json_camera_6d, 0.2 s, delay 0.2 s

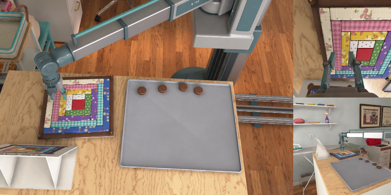R -389 -7 1361, -3 54 84, 99 -6 8, 37. Camera 1220, 3 -54 -84
{"arm": {"position": [-0.389, -0.007, 1.361], "rotation": [-0.095, -0.841, 0.533, 0.995, -0.062, 0.078], "gripper": 0.037}}

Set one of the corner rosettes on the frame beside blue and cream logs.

{"arm": {"position": [-0.270, -0.022, 1.378], "rotation": [-0.192, -0.833, 0.519, 0.981, -0.147, 0.126], "gripper": 0.041}}
